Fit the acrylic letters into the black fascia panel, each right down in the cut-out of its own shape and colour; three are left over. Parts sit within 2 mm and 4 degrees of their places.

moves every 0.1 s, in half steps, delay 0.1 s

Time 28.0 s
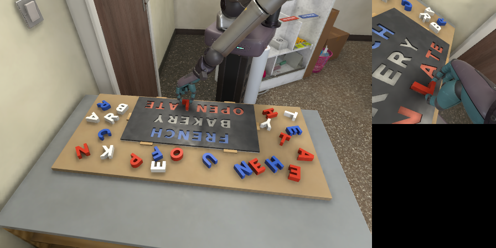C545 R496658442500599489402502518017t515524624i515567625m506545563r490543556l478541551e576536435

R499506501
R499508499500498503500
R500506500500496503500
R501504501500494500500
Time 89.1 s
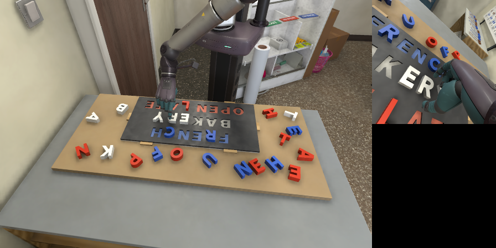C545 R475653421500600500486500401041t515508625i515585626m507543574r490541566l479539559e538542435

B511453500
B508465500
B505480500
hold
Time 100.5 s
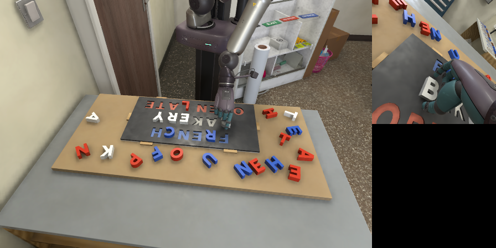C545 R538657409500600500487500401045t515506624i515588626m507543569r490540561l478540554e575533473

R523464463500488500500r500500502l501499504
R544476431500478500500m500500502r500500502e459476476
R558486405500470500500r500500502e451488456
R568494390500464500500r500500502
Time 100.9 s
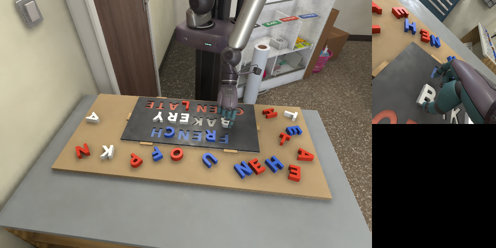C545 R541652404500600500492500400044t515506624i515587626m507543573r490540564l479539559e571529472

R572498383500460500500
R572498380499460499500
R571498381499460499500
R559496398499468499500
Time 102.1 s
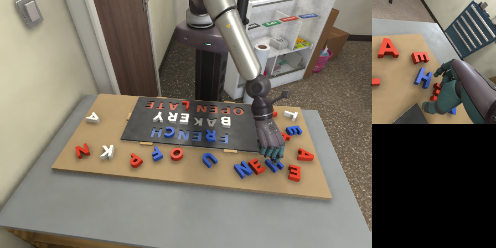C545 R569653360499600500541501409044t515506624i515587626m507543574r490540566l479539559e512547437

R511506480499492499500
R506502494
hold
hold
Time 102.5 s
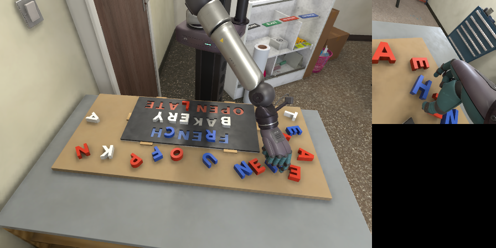C545 R571655356500600500545500411044t515506624i515587626m507543574r490540566l479539559e510552436

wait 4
R501496504
hold
hold
R500498503
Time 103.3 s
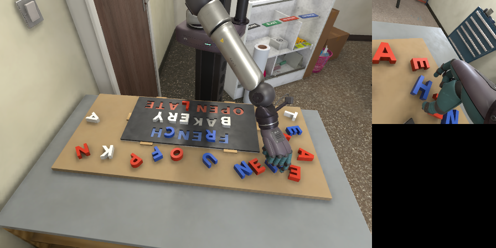C545 R571655356500600500545500411044t515506624i515587626m507543574r490540566l479539559e510552436

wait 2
R500506503t500504500i500497500
R500514503
R500520503t500504500
R500522503t500504500i500497500
R500520503t500504500
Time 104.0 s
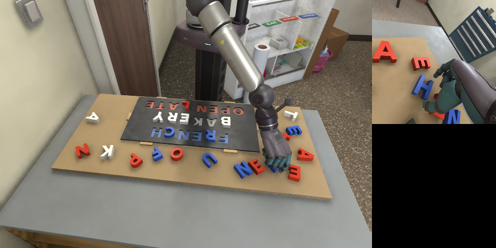C545 R571657356500600500545500411038t515511624i515585626m507543574r490540566l479539559e511553435

R500518503i500497500
Rt500503500i500496500
R499506501t500503500i500496500
Rt500504500i500495500
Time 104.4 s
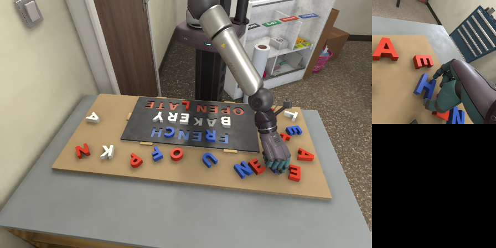C545 R571660356500600500545500411033t515514624i515581626m507543574r490540566l479539559e512555435

Rt500504500i500494500
Rt501501500i501497500
Rt501506499i501493499m500500499r500501499l500500499
Rt501512498i501488498m500500497r500500497l500500497
Rt501513498i501487498
Rt501515498i502486498m500500497r500500497l501500497
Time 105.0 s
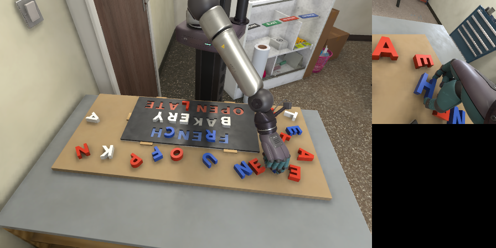C545 R571660356500600500545500411029t515516624i515576626m507543572r490540564l479539557e512555435

Rm500500497r500500497
R499494504m500500497r500500497l501501498
R499474504i501486497m500500497r500500497l500500498
R496454504
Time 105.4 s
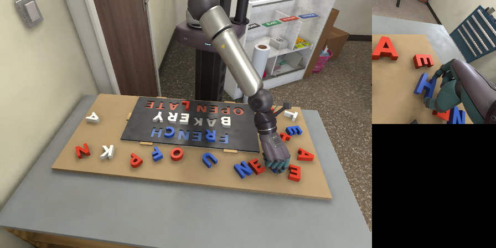C545 R571660356500600500545500411028t515517624i516576626m507543568r490540560l479539555e512555435

R477446511500504500500t501514498m500500497r500501498l500500498
R452452523500508500500
R417464535500514500500
R388476547500518500500m500501498r499501499l500501499
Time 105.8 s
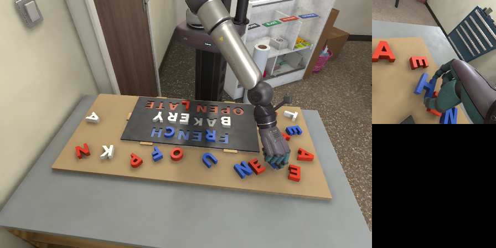C545 R568654357500600500544500410028t515516624i515576625m507543565r491541558l479540552e510549437

R367486554500522500500
R360494558500524500500
R357498561500524500500m500501499r500501499l500501499
R356498562501524499500
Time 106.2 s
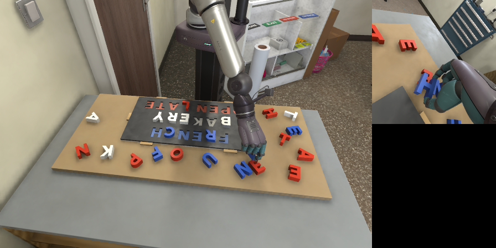C545 R547651365500600499532500405029t515516624i515576625m507544563r490541557l478541552e512532445

R354496561500524500500e554452531
R352496561500524500500e534466525
R354496561500524500500e517474520
R356496559501524501500
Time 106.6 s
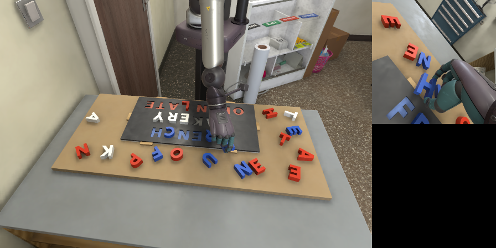C545 R527651373500600500522500402029t515516624i515576625m507545562r490542556l478541551e518526448

R356496559501524501500
R356498559501524501500
R356498559500524500500
R357498561500524500500e455496506
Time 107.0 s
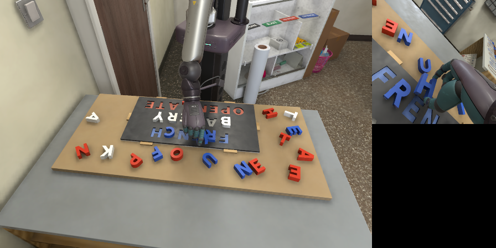C545 R502651383500600500507500400029t515516624i515576625m507545562r490542556l478541551e513522451

R361498559500524500500e452498506
R370500554500522500500
R383502550500520500500
R397506544500516500500
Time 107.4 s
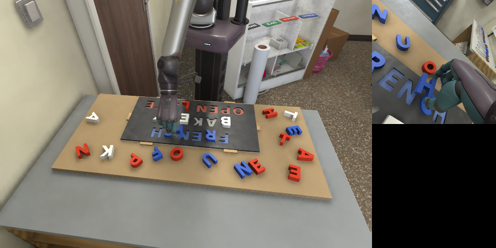C545 R483651391500600500495500400029t515516624i515576625m507545562r490542556l478541551e507522452

R417510535499514501500
R434516530500512503500
R452520523
R467522516500506500500
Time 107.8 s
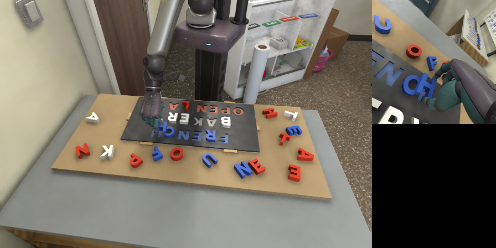C545 R467653397500600500486500401029t515516624i515576625m507545562r490542556l478541551e499524451

R477520511
R484516507
R493510504
hold
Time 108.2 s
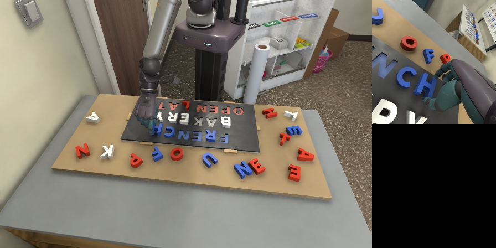C545 R463656398500600500485500401029t515516624i515576625m507545562r490542556l478541551e498526450

hold
hold
hold
R500502503
R499504501500502500500
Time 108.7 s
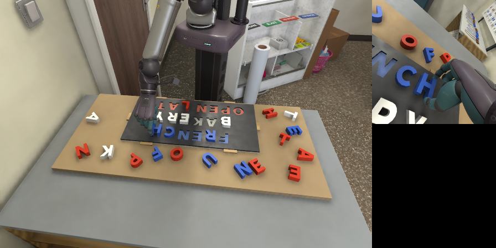C545 R463657398500600500484500401029t515516624i515576625m507545562r490542556l478541551e498527450

R499508501
R499510501
R500512503
R500510503
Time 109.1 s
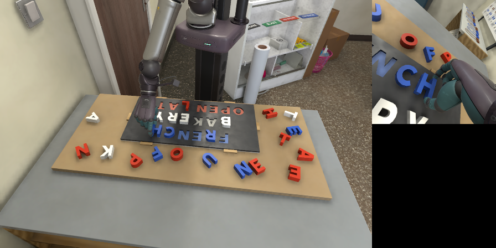C545 R463658398500600500484500401029t515516624i515576625m507545562r490542556l478541551e498528449

R500508503
hold
hold
hold
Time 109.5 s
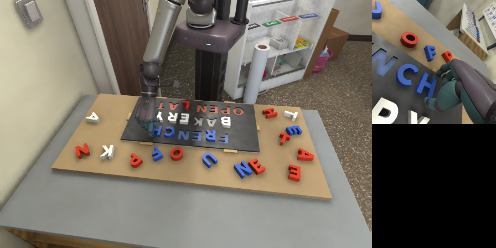C545 R463659398500600500484500401029t515516624i515576625m507545562r490542556l478541551e498529448

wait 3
R499500501
hold
hold
Rt501511499i501490499r500501500
R500498503t500504500i500497500
R500496503t500499500i500501500r500499500
Rt500497500i500503500r500499500
R500494503t500495500i500504500
R500490503t500490500i500510500m500499505r500500503l500500503
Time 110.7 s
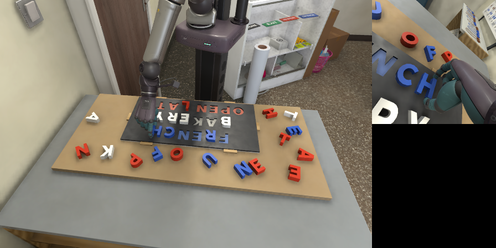C545 R463659398500600500484500401034t515513625i515580625m507545562r490542556l478541551e498529448

R500476503t500493500i500508500m500498507r500499504l500499503e504484510
R497462500i500504500m500499508r500499507l501498506e501474518
R483458492500496500500m500500506l500499503
R465464479500494500500m500500504r500500504l500500503
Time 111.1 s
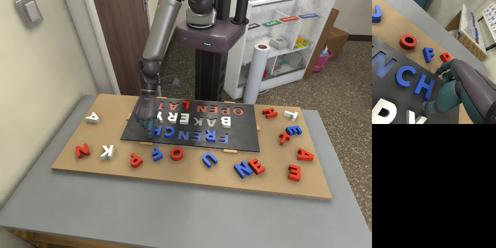C545 R463655398500600500484500401044t515506625i515587626m507543571r490541563l478540556e498526451

R438476463500488500500m500500503l500500502
R417486448500486500500r500500502e438528500
R402494439500482500500e442548487
R397498436500482500500l501500501e452562477
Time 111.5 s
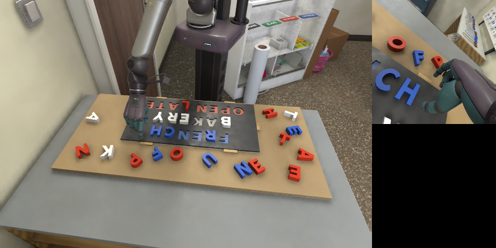C545 R454652392500600500490500401044t515506625i515587626m507543574r490541565l478540558e491526452

R394498436500480500500
R395498438500482500500
R405502442500482500500
R418510449499484501500
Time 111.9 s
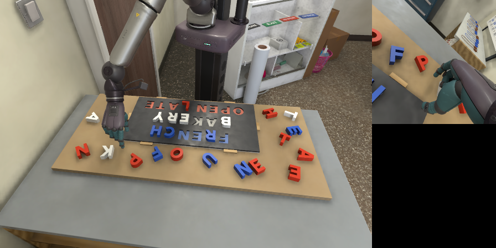C545 R437652381500600500500500400044t515506625i515587626m507543574r490541566l479540559e484537448

R435514460499488501500l500499501
R452516472497492500500
R472512483
hold
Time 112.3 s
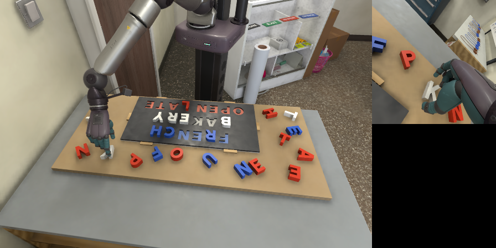C545 R426654374500600500507500400044t515506625i515587626m507543574r490541566l479539560e477550446

R496502499500498500500
hold
hold
hold
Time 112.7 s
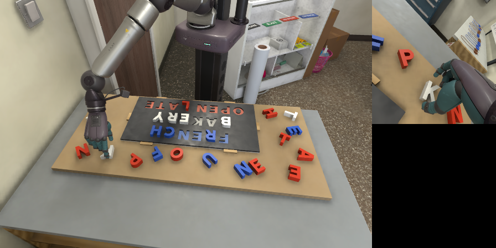C545 R426655374500600500508500400044t515506625i515587626m507543574r490541566l479539560e476552445

R499514501t500504500i500496500
R499528501
R499532501t500504500i500496500
R500526503t500503500i500496500
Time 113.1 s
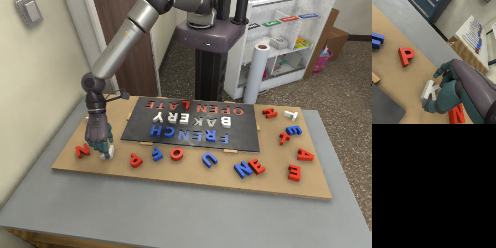C545 R426658374500600500508500400039t515509625i515583626m507543574r490541566l479539560e476553445

Rt500503500i500495500
Rt500503500i500495500
R501502501t500503500i500495500
Rt500504500i500495500
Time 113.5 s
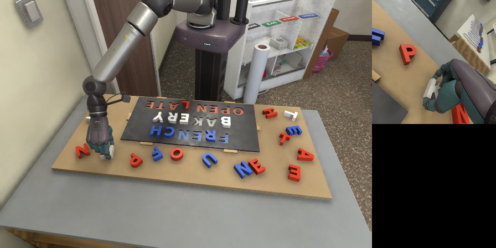C545 R426660374500600500508500400032t515513625i515577626m507543574r490541566l479539560e475555445

Rt500504500i500495500
Rt500503500
Rt501508499i501492498m500500498r500500498l500501498
Rt501514498i501488497m500500497r500500497l501500497
Rm500500497r500500497l501500497
Rt501514498i501487498m500500497r500500497l501500497
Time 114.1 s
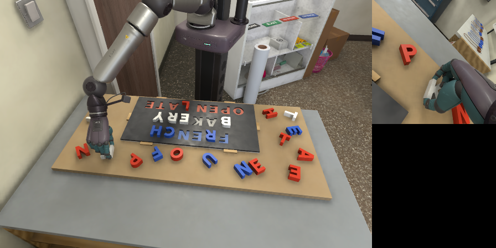C545 R426660374500600500508500400029t515515624i515575625m507543571r490540563l479539557e475556445

R500494503m500500497r500500497
R500474503m500500497r500500497l500500498
R503454503i502486498m500500497r500500497l500500498
R518446510499502501500
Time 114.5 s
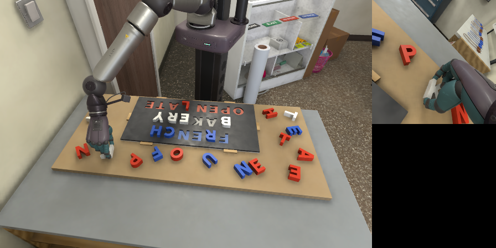C545 R426659374500600500508500400029t515515624i515575625m507543568r490540560l479539554e475555445

R541452521500504500500m500500497r500501497l500501498
R574466537500506500500
R600476547500508500500
R620486555500508500500m500501498r499501499l500501499
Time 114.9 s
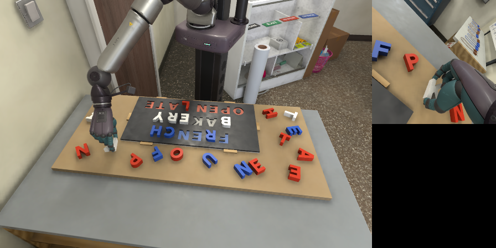C545 R435652378500600500505500400029t515515624i515575625m507543565r491541557l479540552e482542447

R627492559500508500500e548414528
R629498561500508500500e542424531
R629500561501508499500m500501499r500501499l500501499
R630500562503510500500
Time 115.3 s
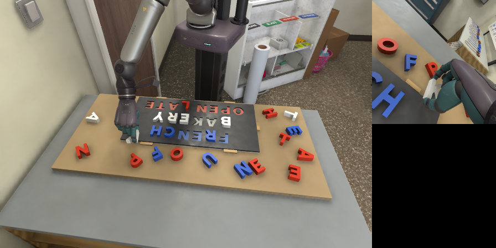C545 R455651386500600499500499400030t515515624i515575625m507545563r490542556l478541551e489529451

R632498561501510499500
R630498562501510499500
R627500562501508499500
R626500561501508501500e616474500
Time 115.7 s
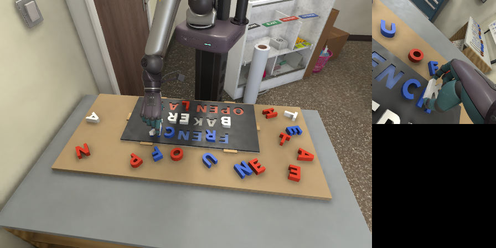C545 R475651396500600500495500400030t515515624i515575625m507545562r490543556l478542551e501521454

R626500561500510500500e627480503
R623498558500510500500e629486507
R615498555500510500500
R600500549500508500500
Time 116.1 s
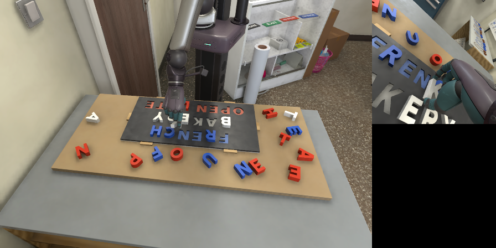C545 R493651403500600500491500400030t515515624i515575625m507545562r490543556l478542551e516519454

R589506544500506500500
R572512535500506500500
R558518530
R541522521
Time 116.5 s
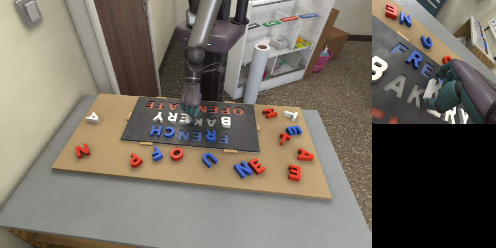C545 R508652410500600500487500401030t515515624i515575625m507545562r490543556l478542551e534519456

R528522517500502500500
R518520510
R511516508
hold
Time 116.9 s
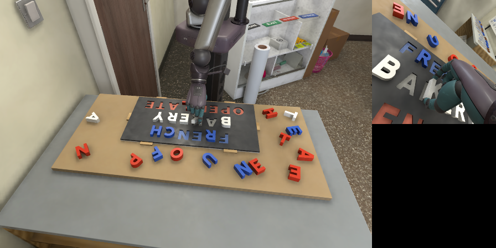C545 R511656412500600500486500401030t515515624i515575625m507545562r490543556l478542551e538522456

R503504503
hold
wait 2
R497502503
R497506503
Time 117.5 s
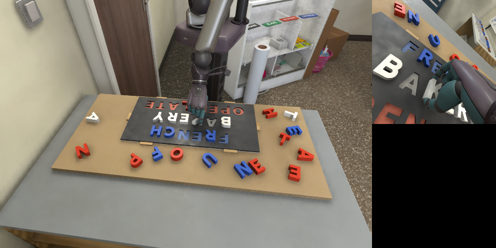C545 R512657412500600500486500401030t515515624i515575625m507545562r490543556l478542551e539523455

R499510504
R500510503
R500510503
R500510503
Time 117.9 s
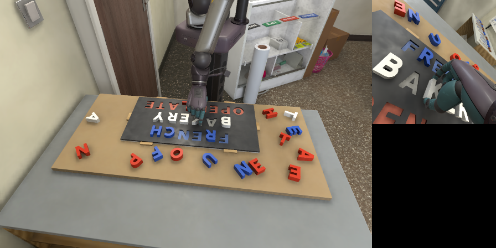C545 R512658412500600500486500401030t515515624i515575625m507545562r490543556l478542551e540524454

hold
R499504501
hold
hold
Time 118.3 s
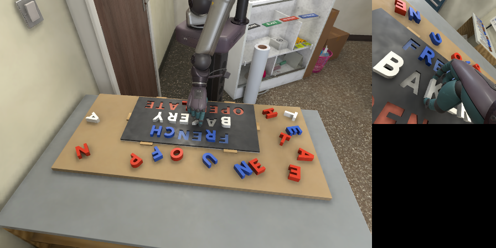C545 R512659412500600500486500401030t515515624i515575625m507545562r490543556l478542551e540525453

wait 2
Rt500507499i500493499
R499498504t500501500i500500501
Rt500498500i500502500
R499496504t500496500i500504500
R500494503t500494500i500508499m500499503r500499502l500499501
R500488503t500496500m500499506r500497503l501497503
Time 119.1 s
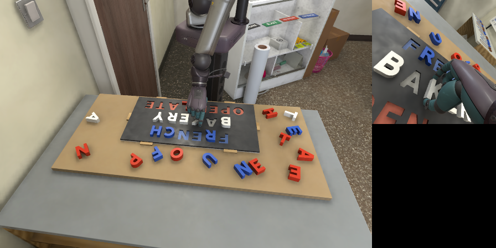C545 R512659412500600500486500401036t515511624i515578626m507545563r490542556l478542551e540525453

R500476503t500499500i500504500r500498506l500499504
R497462500t500501500m500500506r500499504l500499503
R484458487500492500500m500500505r500500503l501499505
R467464467500484500500t500501500m500499505r500500502l501499504e438468508
